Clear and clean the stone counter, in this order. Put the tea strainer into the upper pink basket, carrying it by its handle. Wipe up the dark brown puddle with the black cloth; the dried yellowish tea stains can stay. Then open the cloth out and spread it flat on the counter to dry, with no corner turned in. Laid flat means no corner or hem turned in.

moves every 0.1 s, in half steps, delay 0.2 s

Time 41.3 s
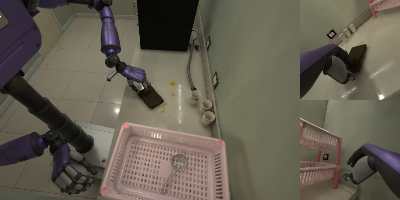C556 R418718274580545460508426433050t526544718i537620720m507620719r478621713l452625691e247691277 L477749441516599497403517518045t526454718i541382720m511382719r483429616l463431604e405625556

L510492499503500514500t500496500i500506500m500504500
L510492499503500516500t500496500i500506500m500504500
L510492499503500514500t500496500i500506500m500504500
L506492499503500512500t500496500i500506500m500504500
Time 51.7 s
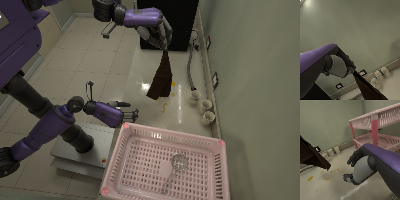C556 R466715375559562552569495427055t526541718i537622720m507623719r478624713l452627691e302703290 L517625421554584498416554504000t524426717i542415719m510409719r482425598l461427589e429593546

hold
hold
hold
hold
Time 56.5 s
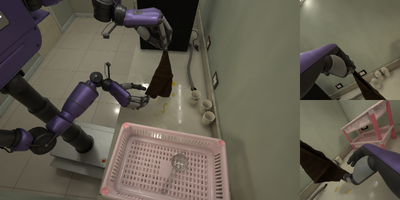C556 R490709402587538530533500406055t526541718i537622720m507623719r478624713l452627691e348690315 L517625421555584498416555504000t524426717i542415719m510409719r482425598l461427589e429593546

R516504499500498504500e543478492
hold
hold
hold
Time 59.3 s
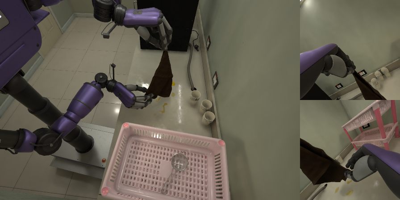C556 R496711402587539531533500406016t527558718i537597720m507605720r478603713l451607691e359685312 L517625421554584498416554504000t524426717i542415719m510409719r482425598l461427589e429593546

Rt500505500i500497500m500496500r500495500l500495500
Rt499505500i500496500m500496500r500495500l501495500
Rt499505500i500496500m500495500r500495500l501495500
Rt500506500i500496500m500496500r500495500l500495500
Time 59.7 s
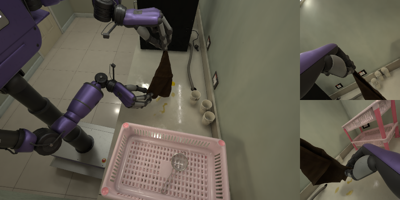C556 R496711402587539531533500406005t527564718i537592719m507598719r478597713l451600691e359685312 L517625421554584498416554504000t524426717i542415719m510409719r482425598l461427589e429593546

Rt500507499m500495500r500495500l500495500
Rt500504499i500497499m500495500r500495500l500495500
Rm500495500
Rt500505499i500496499m500499500
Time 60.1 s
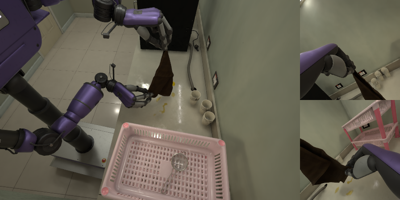C556 R496711402587539531533500406000t526565719i537591721m507593719r478591713l452594691e359685312 L517625421554584498416554504000t524426717i542415719m510409719r482425598l461427589e429593546

Rt501516495i499489496m500499498
Rt503529490i498483494m500496497
Rt504538485i497478491m500493496
hold
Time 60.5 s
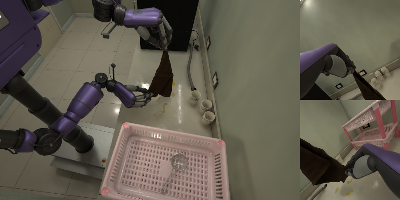C556 R496711402587539531533500406000t526567718i537591721m507590718r478588713l452591691e359685312 L517625421554584498416554504000t524426717i542415719m510409719r482425598l461427589e429593546

hold
hold
hold
hold
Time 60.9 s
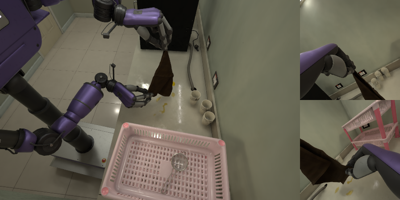C556 R496711402587539531533500406000t525568718i536591721m507589718r478588713l452591691e359685312 L517625421554584498416554504000t524426717i542415719m510409719r482425598l461427589e429593546

hold
hold
hold
hold
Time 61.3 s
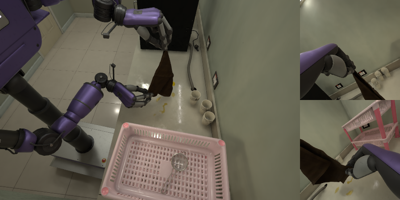C556 R496711402587539531533500406000t525568718i536591721m507589718r478588713l452591691e359685312 L517625421554584498416554504000t524426717i542415719m510409719r482425598l461427589e429593546

hold
hold
hold
hold
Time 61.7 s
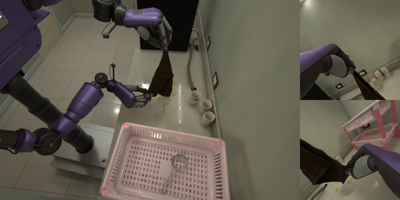C556 R496711402587539531533500406000t525568718i536591721m507589718r478588713l452591691e359685312 L517625421554584498416554504000t524426717i542415719m510409719r482425598l461427589e429593546

hold
hold
hold
R502494496496498500500e525488494 L497498508
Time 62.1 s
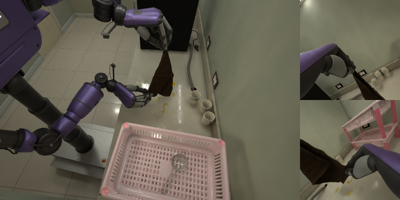C556 R496711402587539531533500406000t525568718i536591721m507589718r478588713l452591691e359685312 L517625421554584498416554504000t524426717i542415719m510409719r482425598l461427589e429593546

R509490493492496499500e540482481 L501500516500502500500
R519486486488492501500e555474465 L504502526500506500500
R526482482486488503500e568464452 L507506535500508500500
R534476477482486504500e577456444 L508508543500508498500
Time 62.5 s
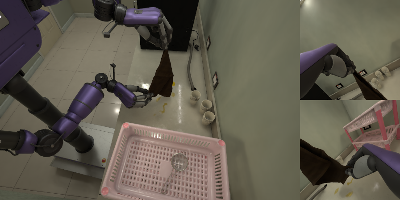C556 R497710401586540530535496406000t525568718i536591721m507589718r478588713l452591691e362684310 L517626423554584497416554505000t524426717i542415719m510409719r482425598l461427589e428593548

R536474477478484504500e581448443 L510512547500508498500
R538474477476484504500e579444443 L510516549500508498500
R538474477476484504500e567450449 L510518549500508500500
R538474481477484506500e550458456 L508522547500508500500
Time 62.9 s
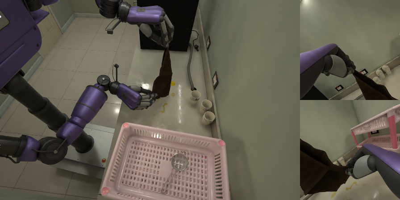C556 R504706396582547532544484412000t525568718i536591721m507589718r478588713l452591691e375677299 L520628431554584496417555511000t524426717i541415719m510409719r482425598l461427589e418591557

R538474481477484506500e541460461 L508522545500508498500
R536474483478484504500e539460465 L508526543500510498500
R536476483478484502500e539460467 L510528543500510498500
R537478485478484502500 L510530543500508498500
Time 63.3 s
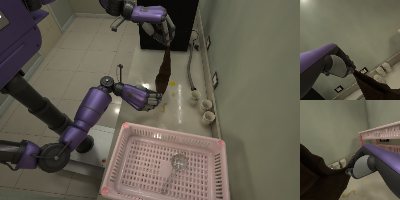C556 R512702392577556532554471421000t525568718i536591721m507589718r478588713l452591691e386668289 L523633441554584493418554517000t524426717i541415719m510409719r482425598l461427589e406589566

R537478485478486502500 L510532543500508498500
R535478487478486504500e526470480 L509534541500508498500
R535476489478484502500e524470482 L509536539500508500500
R535478491478484502500e528464482 L509540539500508500500
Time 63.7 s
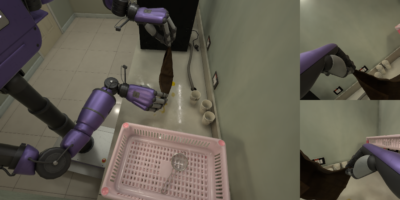C556 R520698389571563530563460434000t525569718i536591721m507589718r478588713l452591691e393660282 L527640449554584491420554524000t524426717i541415719m510409719r482425598l461427589e396588572

R537478491480486502500e531458485 L511542537500508498500
R535482491480486502500e531456489 L509546537500506498500
R535480493478484502500 L509546535500506498500
R537480495478484502500 L509548533500508498500
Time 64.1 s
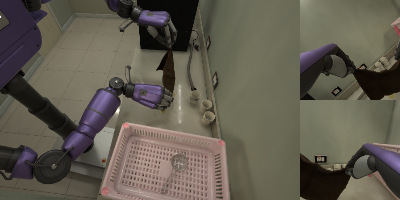C556 R528695386566570526571452449000t525569718i536591721m507589718r478588713l452591691e398653277 L529650457553584488421554530000t524426717i541416719m510409719r482425598l461427589e389587576

R536480499480486504500 L509552531502508500500
R536482501480486504500 L510556529502508500500
R536482503478484502500e532450507 L510556527500508498500
R534482503478484502500e531450511 L508558527500508498500
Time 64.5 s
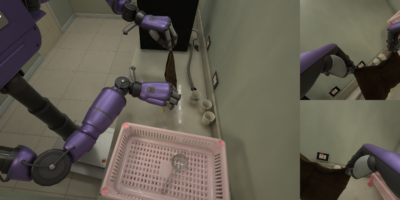C556 R536692385561576521578447465000t525569718i536591721m507589718r478588713l452591691e404644275 L532660463552584485424554535000t524426717i541416719m510409719r482425598l461427589e386587577

R534482503480486502500e527454516 L510558525502506498500
R532484507480486502500e522456522 L510558521502506500500
R530488507480486502500e520460526 L508560519502506500500
R528488506482488500500e518464528 L508556519502506498500
